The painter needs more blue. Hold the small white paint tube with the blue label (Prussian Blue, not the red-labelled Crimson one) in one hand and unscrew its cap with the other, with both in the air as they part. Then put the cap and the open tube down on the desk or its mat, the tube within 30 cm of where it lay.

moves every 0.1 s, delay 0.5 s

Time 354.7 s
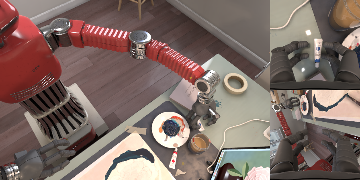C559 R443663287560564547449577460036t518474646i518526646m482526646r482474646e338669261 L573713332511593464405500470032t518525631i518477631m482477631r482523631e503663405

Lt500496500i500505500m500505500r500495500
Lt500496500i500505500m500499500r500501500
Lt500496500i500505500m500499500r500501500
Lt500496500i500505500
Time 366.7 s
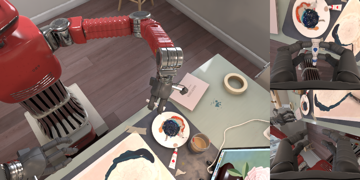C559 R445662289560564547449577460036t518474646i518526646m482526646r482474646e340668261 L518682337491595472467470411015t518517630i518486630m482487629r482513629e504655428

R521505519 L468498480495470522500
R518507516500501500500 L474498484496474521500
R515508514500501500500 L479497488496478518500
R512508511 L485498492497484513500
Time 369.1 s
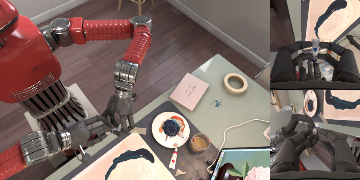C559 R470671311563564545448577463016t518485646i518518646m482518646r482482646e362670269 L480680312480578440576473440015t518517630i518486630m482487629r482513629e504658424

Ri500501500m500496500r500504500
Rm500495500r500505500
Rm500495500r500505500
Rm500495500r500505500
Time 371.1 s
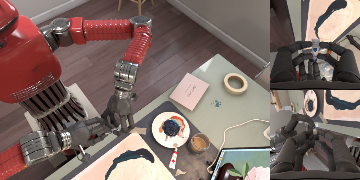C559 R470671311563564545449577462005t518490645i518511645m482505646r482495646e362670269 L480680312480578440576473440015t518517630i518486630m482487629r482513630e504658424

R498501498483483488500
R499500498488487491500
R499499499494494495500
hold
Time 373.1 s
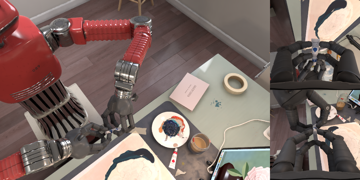C559 R470674305563564545559498419006t519489646i518512646m482505646r482495646e361673269 L480680312480577440576473440016t519517630i518485630m482487630r482513629e504659424

R505492502465464475500
R505492503465465475500e506494502
R504491505464463474500
R502491506463462474500
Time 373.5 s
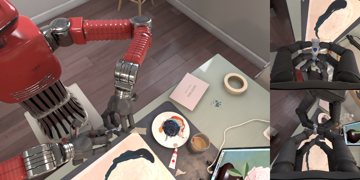C559 R473673303563564544578444471006t519489646i518512646m482505646r482495646e363673270 L480680312480577440576473440016t518517630i518485630m482486630r482513629e504659425

R501491507463462474500
R500492508463463474500 Li499513492m499509497r499492497
R498494509463463473500
R496495509463463474500e499499499 Li499513491m499509497r499492496
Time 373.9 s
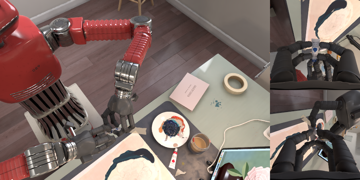C559 R476671303563564544549423541006t519489646i518511646m482505646r482495646e366671272 L480680312480577440575473440016t518517630i518485630m482486630r482513629e504659425

R495496509463462474500e499499499 Li499513491m499509496r499492496
R494497508463462474500t500514494i501483492e497500498 Li499513491m499509496r499492496
R493499507464462474500e496503498 Lm499509496r499492496
R493501507463462474500
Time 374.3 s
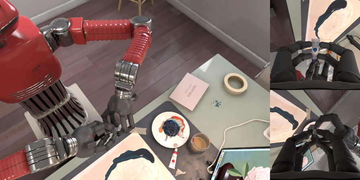C559 R476668306563564544488452587006t519488646i518511646m482505646r482495646e368670273 L480680312480577440575473440016t518517630i518485630m482486630r482513630e504659425

R494501505467467477500
R494501504473472480500
R495501502479478485500
R496501501484484488500
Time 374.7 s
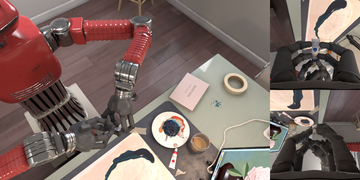C559 R475667309563564544440504580006t519488646i518511646m482505646r482495646e368670272 L480680312480577440575473440016t518517630i518485630m482486630r482513630e504659424

R498500501491491494500
hold
hold
Rt500510496i501485494m500484492r500516492
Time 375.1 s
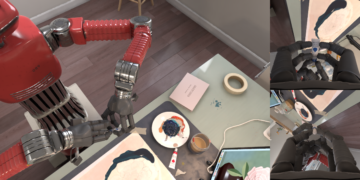C559 R472668311563564545423559525006t519488646i518511646m482505646r482495646e366672272 L480680312480578440576473440016t518517630i518485630m482486630r482513630e504659424

R499498501t500504498i500494498m500494497r500506497
R499498501501501500500t500499500i500500499m500501500r500499500
R500498501502502501500i500501500
R501497500506507504500t500499500
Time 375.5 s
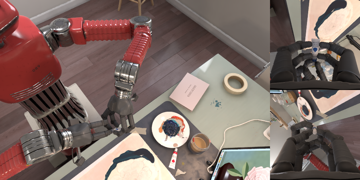C559 R472669311563564545426566509006t519489646i518511646m482505646r482495646e366673272 L480680312480578440576473440016t518517630i518485630m482486630r482513630e504659424

R502496500512512509500i500501500m500500499r500500499
R503496500519519513500t500497500i500502500m500502500r500498500
R504496499524525517500t500494500i500506500m500507500r500493500e502495501 Li499513492m499509496r499491495
R505496497530531521500t500494500i500506500m500510500r500489500e503495501
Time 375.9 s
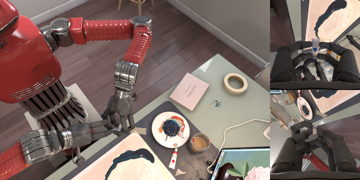C559 R472669311563564545426566510008t519488646i518512646m482506647r482494647e365673272 L480680312480578440576473440016t518517630i518486630m482486630r482513630e504659424

R505495495534535524500t500497500i500504500m500509500e503494501 L499498501
R505497494537537526500i500501500e503496501
R505498494537537526500t500501500i500499500
R503500493537538527500
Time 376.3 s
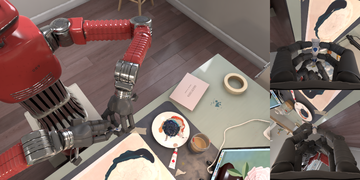C559 R473668311563564545422554533012t519486646i518514646m482508646r482492646e366672272 L480680312480578440576473440016t518517630i518486630m482487630r482513630e504659424

R502501492537538527500
R500503492537538526500
R499504494538539527500 Li499512493m499509496r499491495
R498505494537538527500e495501497 Li499512493m499509496r499491495
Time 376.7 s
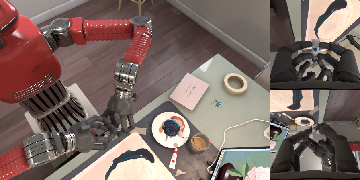C559 R475667309563564545441502581023t519481646i518519646m482517647r482482646e367670272 L480680312480578440576473440016t518517630i518486630m482487630r482513630e504659424

R497505496536537526500e494500496 Li499512493m499509496r499491495
R495505497536537525500e493502496 Li499512493m499509496r499491495
R494505499536537525500 Li499512493m499509496r499491495
R493504500535536525500 Li499512493m499509496r499491495
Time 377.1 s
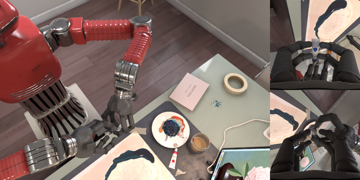C559 R476669305563564545507438578021t519481646i518518646m482518647r482481646e368670273 L480680312480578440576473440016t518517630i518486630m482487630r482513630e504659424

R493504501535535525500 Li499512493m499509496r499491495
R493503503535535525500 Li499512492m499509495r499491494
R493502505535535525500e493501496 Li499512492m499509495r499491494
R493501506534535524500 Li499512493m499509496r499490495
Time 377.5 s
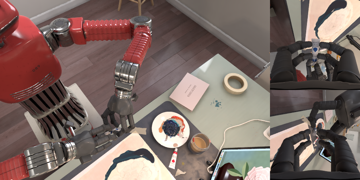C559 R475671303563564544563424519021t519481646i518518646m482518647r482481646e365671271 L480680312480578440576473440016t518517630i518486630m482487630r482513630e504659424

R494500506534535524500 Li499512493m499508496r499490495
R495499507532533523500 Li499512493m499508496r499490495
R496498507529529521500 Li499512493m499508496r499490495
R497498506524525517500 Li499512493m499508496r499490495
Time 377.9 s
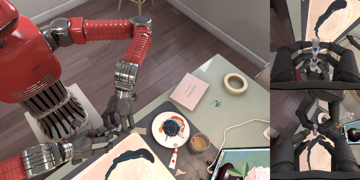C559 R472673304563564545577458452021t519481646i518518646m482518647r482481646e363673270 L480680312480578440576473440016t518517630i518486630m482487630r482513630e504658424

R497497504519519513500 Li499512493m498508496r499490495
R498497503513513509500 Li499512493m498508496r498490495
R499498502 Li499512493m498508496r498490495
Li498512493m498508496r498490495
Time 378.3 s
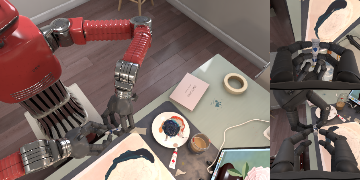C559 R470674306563564544548513413021t519481646i518518646m482518647r482481646e361673269 L480680312480578440576473440016t518517630i518486630m482487630r482514630e504659424

R500499501500500500500 Li498512493m498508496r498490495
Li498512493m498508496r498490495
Li498512493m498508496r498490495
R499498500t500503500i500497500m500497500r500503500 Li498512493m498509495r498490494
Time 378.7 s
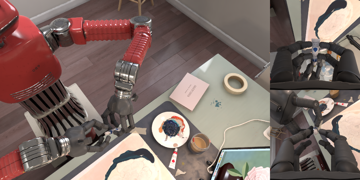C559 R469674307563564545521541411021t519481646i518518646m482518647r482481646e360673269 L480680312480578440576473440016t518517630i518486630m482487630r482514630e504659424

Rt500505500i500496500m500495500r500505500 Li498512493m498509495r498490494
R499499499i500496500m500495500 Li498512493m498508495r498490494
Rt500505500i500495500m500495500r500505500 Li498512493m498508496r498490494
Rt500505500i500495500m500495500r500505500 Li498512493m498508496r498490494
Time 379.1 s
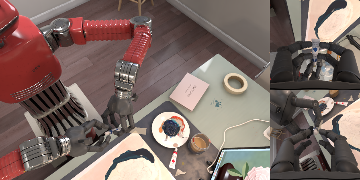C559 R469674308563564545521542411021t519481646i518518646m482518647r482481646e360673269 L480680312480578440576473440016t518517630i518486630m482487630r482514630e504659424

Rt500502500i500495500m500495500r500505500 Li498512493m498508496r498490494
Rt500499500i500501500m500495500r500505500 Li498512493m498508496r498490494
Rm500495500r500505500 Li498512493m498508496r498490494
Ri500501499m500495500r500505500 Li498512493m498508496r498490494
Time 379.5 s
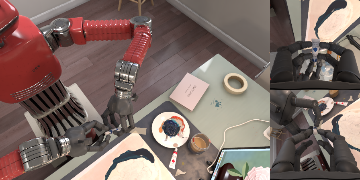C559 R469674307563564545521541411012t519486646i518515646m482514647r482486647e360673269 L480680312480578440576473440016t518517630i518486630m482487630r482513630e504659424

Rt500505498i500493498m500496498r500504498 Li498512493m498508496r498490494
Rt500510496i500486495m500490494r500510494 Li498512493m498508496r498490494
Rt500513494i500481492m500484491r500515491 Li498512493m498508496r498490494
Rm500485492 Li498512493m498508496r498490494
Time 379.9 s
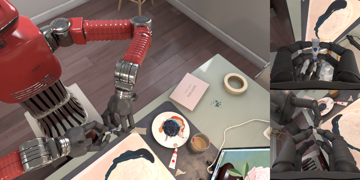C559 R469674307563564545521541411011t519487647i518513647m482508647r482491647e360673269 L480680312480578440576473440016t518517630i518486630m482487630r482513630e504659424

Rr500514493 Li498512493m498509496r498490494
Li498512493m498508496r498490494
Li498512493m498508496r498490494
Li498512493m498508496r498490494
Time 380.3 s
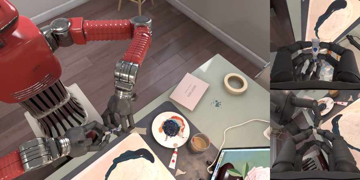C559 R469674307563564545521541411008t519488646i518512646m482506646r482494646e360673269 L480680312480578440576473440016t518517630i518486630m482487630r482513630e504659424

R500498500497497498500 Li498512493m498509496r498490494
R500499499492492494500e499498499 Li498512493m498509496r498490494
R501499498485485489500 Li498512493m498508496r498490494
R501499496479479485500 Li498512493m498508496r498490494
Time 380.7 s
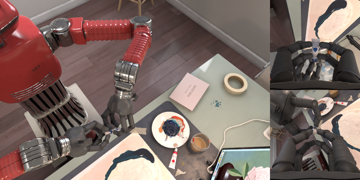C559 R469674307563564545521541411007t519489646i518511646m482505646r482494645e360673269 L480680312480578440576473440016t518517630i518486630m482487630r482513630e504659424

R502499495473473481500 Li498512493m498509496r498490494
R504499495470469478500 Li498512493m498509496r498490495
R505498495468467477500 Li498512493m498509496r498490495
R505496495466465476500 Li498512493m498509496r498490495
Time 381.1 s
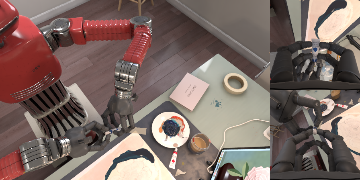C559 R469674307563564545527536411006t519489646i518511646m482505646r482494645e360673269 L480680312480578440576473440016t518517630i518486630m482487630r482513630e504659424

R505495496466466476500e505495502 Li498512493m498509496r498490494
R506493498465465475500 Li498512494m498509496r498490495
R506493499465465475500 Li498512494m498509496r498490495
R505493501464464475500 Li498512493m498509496r498490495
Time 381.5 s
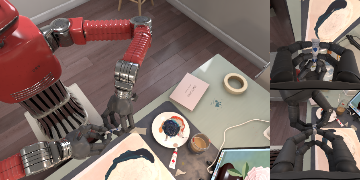C559 R471674304563563545566486426006t519489646i518511646m482505646r482494645e361673269 L480680312480578440576473440016t518517630i518486630m482487630r482513630e504659424

R505492502464463474500 Li498512493m498509496r498490495
R504491504464463474500 Li498512493m498509496r498490495
R503491505463463474500 Lt501493497i498512493m498509496r498490495
R501492507463463474500e503495501 Li498512493m498509496r498491495
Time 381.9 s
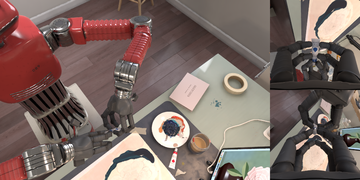C559 R473673303563564545577442474006t519489646i518511646m482505646r482494645e363672270 L480680312480578440576473440016t518517630i518485630m482487630r482513630e504659424

R500492508462462473500e502495500 Li498512493m498509496r498491495
R498494508463463474500e501498500 Li498512492m498509495r498491494
R497495508463462474500e501500501 Li498512493m498509495r498491495
R496496509463462474500e499501500 Li498512493m498509495r498491495
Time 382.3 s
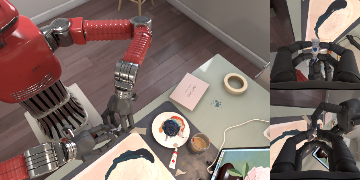C559 R476670303563564545539424553007t519489646i518511646m482505646r482494645e366671272 L480680312480578440576473440016t518517630i518485630m482487630r482513630e504659424

R495498508463462474500 Li498512493m498509495r498491495
R493500507463462473500 Li498512493m498509495r498491495
R493500506463462473500 Li498512493m498509496r498490495
R493501505466466476500 Li498512493m498509496r498490495
